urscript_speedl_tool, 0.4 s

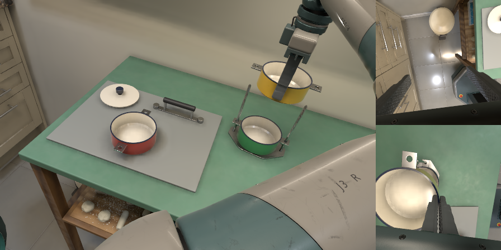R 274 348 519, 0 100 0, -45 -1 -89, 4. L -526 254 709, 0 100 0, 95 0 -32, 128. Base. Camera 584, 9 68 73, 99 -13 0

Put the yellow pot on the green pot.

speedl(in_tool([-0.001, 0.001, 0.089, 0.02, 0.00, 0.00]), a=5) # right
rq_move(254) # right
speedl(in_tool([0.000, -0.001, 0.000, 0.00, 0.00, 0.00]), a=5) # left
rq_move(0) # left
set_base([0.000, 0.000, 0.000])
